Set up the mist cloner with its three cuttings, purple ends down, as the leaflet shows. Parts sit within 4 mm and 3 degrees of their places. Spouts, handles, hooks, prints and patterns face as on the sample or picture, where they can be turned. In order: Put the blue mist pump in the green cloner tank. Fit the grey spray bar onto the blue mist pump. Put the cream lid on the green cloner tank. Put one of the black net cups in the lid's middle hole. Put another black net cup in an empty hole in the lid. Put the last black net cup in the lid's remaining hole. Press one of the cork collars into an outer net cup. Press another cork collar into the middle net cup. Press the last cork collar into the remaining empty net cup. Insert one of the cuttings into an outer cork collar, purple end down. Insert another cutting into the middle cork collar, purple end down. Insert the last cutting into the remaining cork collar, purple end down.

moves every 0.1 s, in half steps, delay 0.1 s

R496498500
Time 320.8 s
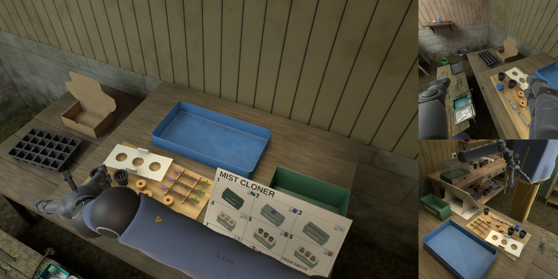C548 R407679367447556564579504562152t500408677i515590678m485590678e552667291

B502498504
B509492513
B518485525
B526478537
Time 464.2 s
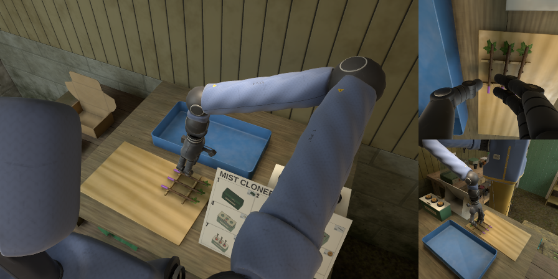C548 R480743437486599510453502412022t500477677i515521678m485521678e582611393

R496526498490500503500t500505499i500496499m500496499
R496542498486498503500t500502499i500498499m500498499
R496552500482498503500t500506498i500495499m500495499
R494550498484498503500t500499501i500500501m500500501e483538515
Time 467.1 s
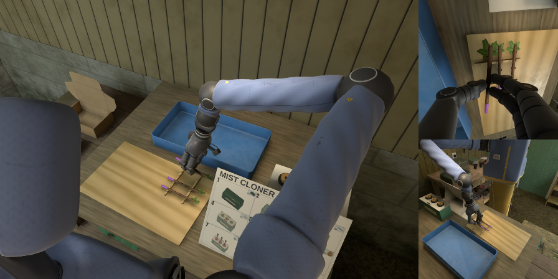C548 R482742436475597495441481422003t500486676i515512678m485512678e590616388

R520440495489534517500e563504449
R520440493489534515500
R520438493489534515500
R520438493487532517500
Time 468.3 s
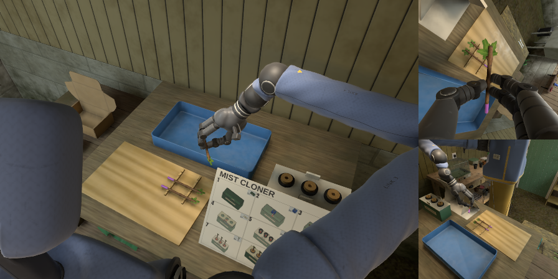C548 R497703432441581500420441491003t500486676i515512678m485512678e624618353

R531458488479528517500
R533460488479526517500
R535462488479524517500
R537468488477524517500e531516442
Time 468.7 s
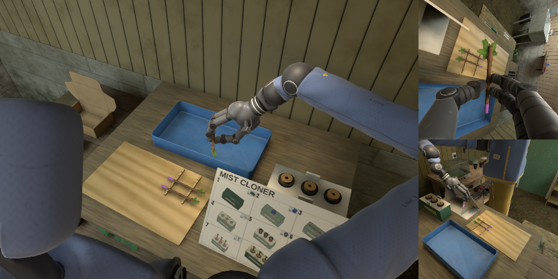C548 R505693430430571502430431520003t500486676i515512678m485512678e634623337

R541472488475524517500e527516443
R543476488475524517500e527520441
R547480486475522519500e529522436
R549484483475522519500
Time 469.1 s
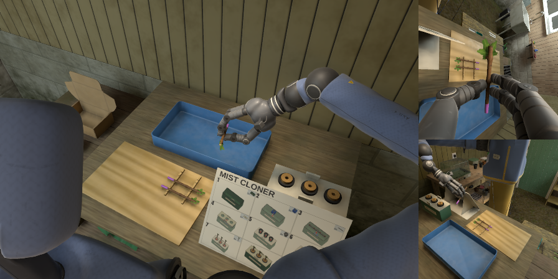C548 R514687427423563503444429543003t500486676i515512678m485512678e638626327

R555490483473520517500
R557496483473518517500
R557500483473518517500
R559502483471518520500
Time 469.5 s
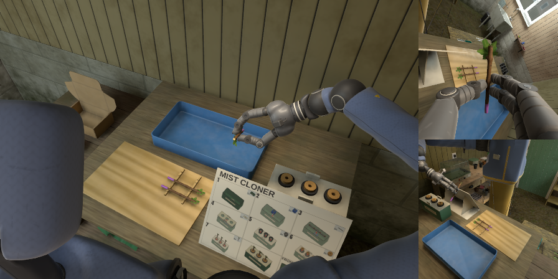C548 R526685424415553504462433564003t500486676i515512678m485512678e643631314

R559502483471516520500
R559506481471516518500
R557506483471516518500
R557508481469514520500e508510458
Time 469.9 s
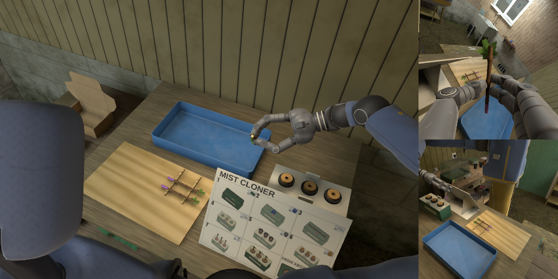C548 R541686420409540506482448583003t500486676i515512678m485512678e646636299

R557510483469512520500
R557512483469512518500
R555518483469510518500
R555520483469510520500
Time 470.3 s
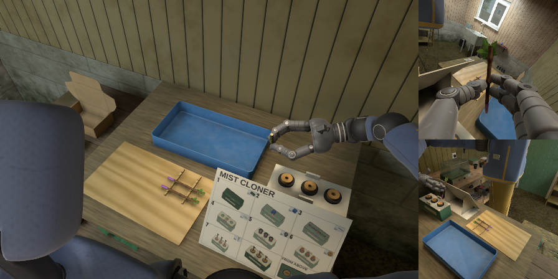C548 R554689416404528507497468595003t500486676i515512678m485512678e647639292

R553522483469508520500
R551526483469506518500
R543538486473506515500
R533548488479504513500
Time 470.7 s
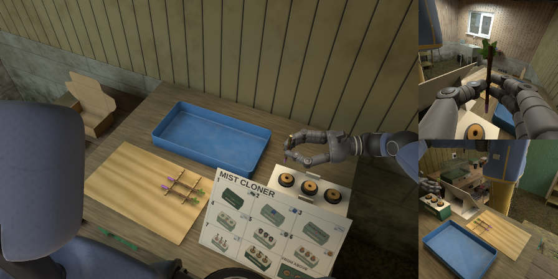C548 R565693414402517507505488599003t500486676i515512678m485512678e647642288

R518544493488502507500
R504536498
R496520496500500500500
R496504498
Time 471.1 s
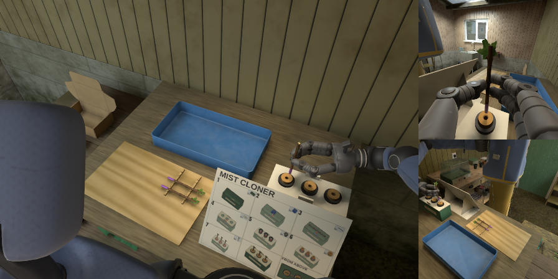C548 R570704412401512508508499600003t500486676i515512678m485512678e647646289

R496498498
hold
hold
hold
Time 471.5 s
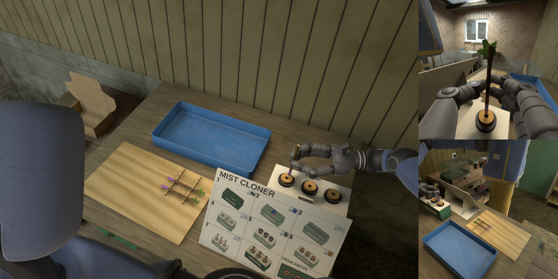C548 R570704412401512508508499600003t500487676i515512678m485512678e647646289

hold
Rt500511495m500492497
R496496498
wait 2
R494506500500500498500
R490514503498500498500
R490516501498500498500
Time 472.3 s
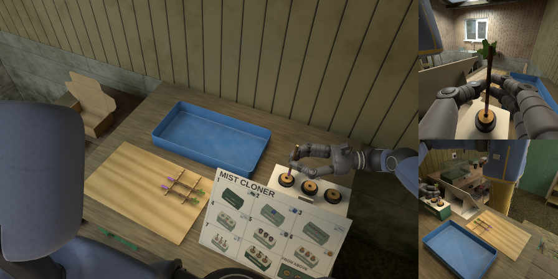C548 R569706413401512508508500600003t500487676i515512678m485512678e647646290

R494514498
R496512498
R498514498
R498522498e497504512
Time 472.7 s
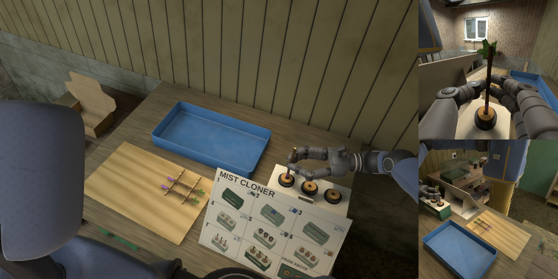C548 R569710413401513508508500600003t500487676i515512678m485512678e647647291

R498528496e497504512
R498532496e497508514
R498532496
R498530498
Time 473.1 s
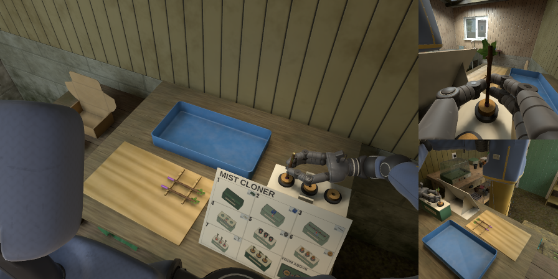C548 R569716413401513508508500600003t500487676i515512678m485512678e646648293

R498524498
R498512496
R498502496
hold
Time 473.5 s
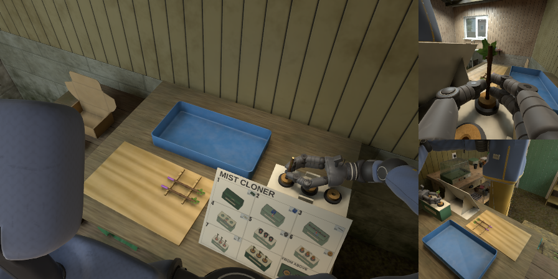C548 R569721412401513508508500600003t500487676i515512678m485512678e646650294

R498498498
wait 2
Rt500508497i500493498m500494498
Rt500503499i500498499m500498499
Rt500499500i500501500m500501500
Rt500498500i500502500m500502500
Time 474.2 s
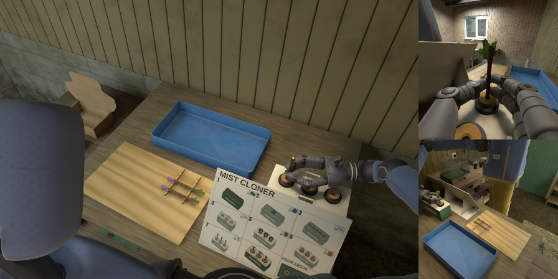C548 R569721412401513508508500600005t500486676i515513679m485513678e646650294

Rt500497500i500503500m500503500
Rt500496500i500504500m500504500
Rt500495500i500505500m500505500
Rm500504500
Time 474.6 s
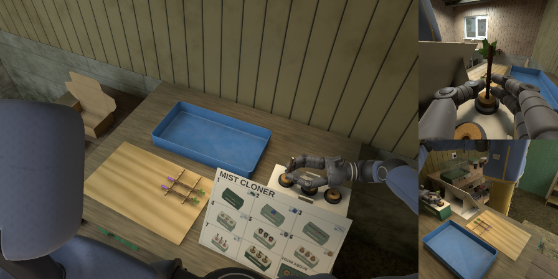C548 R569721412401513508508500600013t500481676i515517679m485517678e646650294

hold
hold
R496494498
R496480498i500500499
R498466498
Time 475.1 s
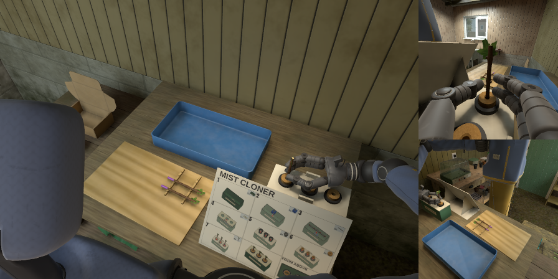C548 R569721412401513508508500600018t500479676i515520679m485519678e646650294

R498460498
R496462498
R498476498
R498490498
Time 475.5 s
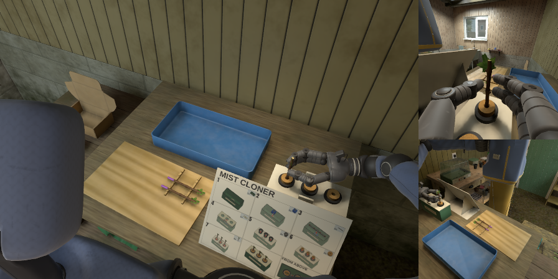C548 R569713412401513508508500600017t500479676i515519678m485519678e646647292

hold
hold
hold
Rt500503500i500497500m500495500
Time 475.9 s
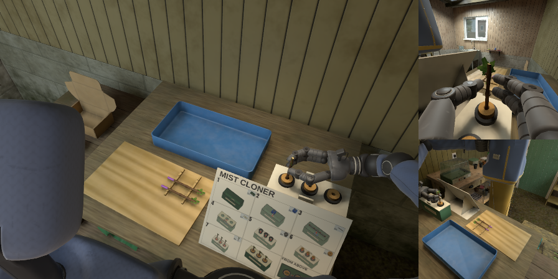C548 R569713412401513508508500600017t500479676i515519678m485519678e646647292

Rt500504500i500496500
Rm500495500
Rt500504500i500496500m500494499
Rt500504501i500496501m500495500
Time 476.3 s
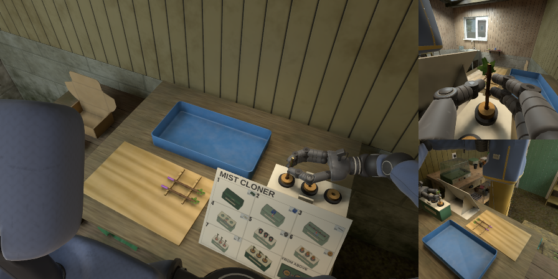C548 R569713412401513508508500600010t500483676i515516678m485514678e646647292

Rt500504500i500496500m500498500
Rt500499500i500495500m500501500
Rt500504498i500497498m500496498
Rt500508496i500495497m500493497
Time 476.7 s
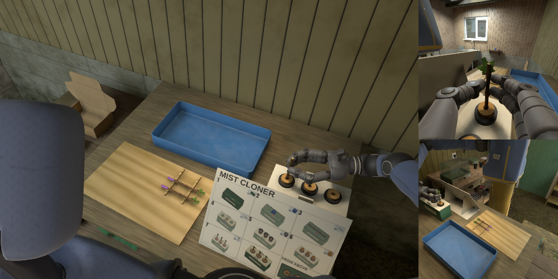C548 R569713412401513508508500600007t500483677i515513679m485513678e646647292

Rt500513494i500493496m500490496
Rt500513495i500492497
R496506498
R496516498500500498500t500511496
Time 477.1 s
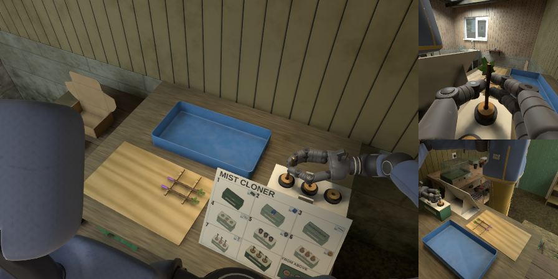C548 R569713412401513508508500600004t500486676i515513678m485512678e646648292

R496522498
R496520498500500498500
R496512498
R498506498498500498500
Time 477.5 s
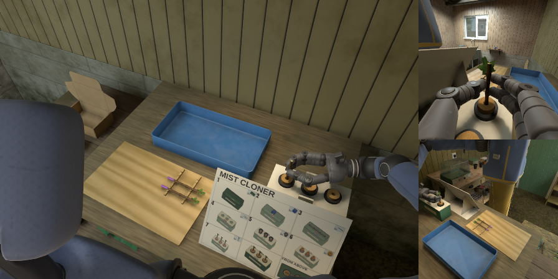C548 R569716412401514508508499600004t500486676i515513678m485512678e646648293

R498504498
R498502500
R500502500
hold
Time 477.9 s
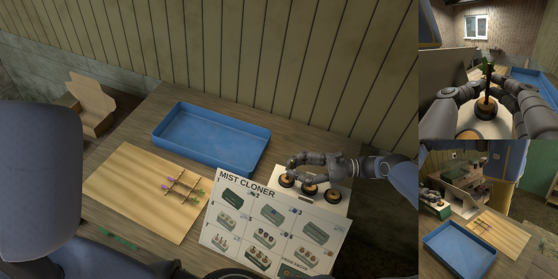C548 R569716413401514507508500600004t500485676i515513678m485512678e646648294

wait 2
Rt500506498i500496499m500495499
Rt500499500i500499500m500499500
Rt500498500i500501500m500501500
Rt500497500i500503500m500503500
Rt500497500i500504500m500504500
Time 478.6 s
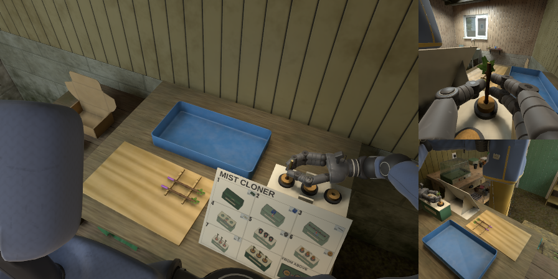C548 R569717413401514508508501600007t500483677i515513678m485513678e646648294

Rt500494500i500507500m500509500
Ri500506500
Ri500505500
Rm500502500
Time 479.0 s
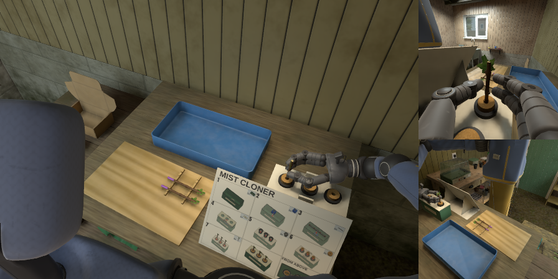C548 R569717413401515507508501600021t500477677i515520678m485521678e646648294

hold
R506496498
R524494497
R538490498502500498500
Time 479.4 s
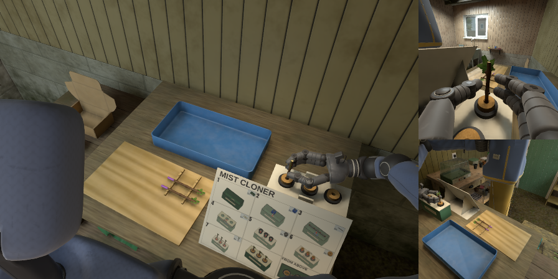C548 R570717413401515507508501600023t500477677i515522678m485522678e646648294

R546486504506500496500
R535482518514498493500e497476526
R510482538521496489500
R491478553527494483500
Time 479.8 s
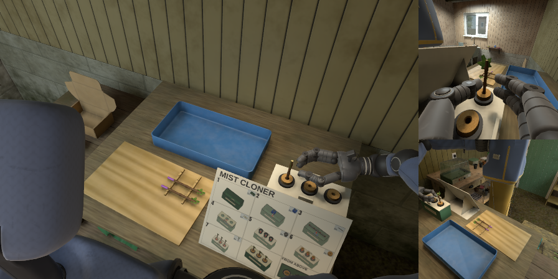C548 R579715415402517508507493599023t500477677i515522678m485522678e646643297

R483478555531492480500
R483476555533492480500
R483476553531492482500
R478478549531490482500
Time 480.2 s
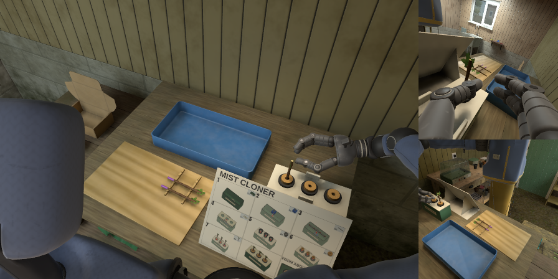C548 R577711428405529508499469595023t500477677i515522678m485522678e644638308

R474480543531490480500
R468482540529490480500e486468541
R462484534529488480500e488468541
R457484530529488480500e486472535
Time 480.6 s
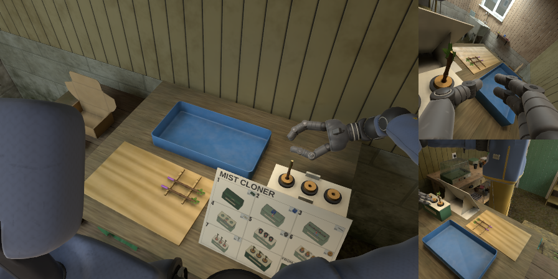C548 R573708437408538508488452587023t500477677i515522678m485522678e643633315

R455488524529488482500e490472531
R451490521529486482500e486474531
R447490519529484480500
R443494515527484481500
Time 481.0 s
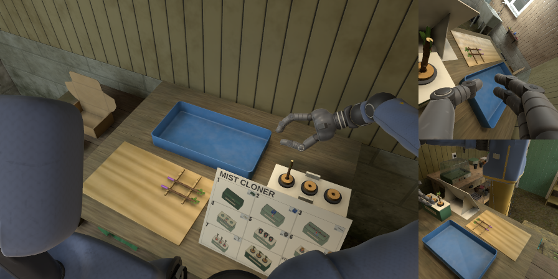C548 R563706443413549509472437572023t500477677i515522678m485522678e640626321

R440492511527484483500
R438496505527484483500
R436498503525482481500
R438500501523482481500
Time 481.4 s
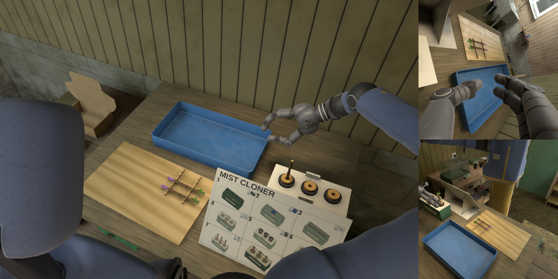C548 R551706446419559509454429553023t500477677i515522678m485522678e638622327

R442502499523482483500e483476529
R454502496519484487500
R468500496514488491500
R482500497508494494500
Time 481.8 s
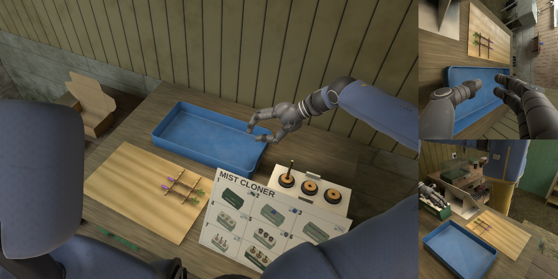C548 R539707447426567509439428534023t500477677i515522678m485522678e635616332

hold
hold
hold
hold
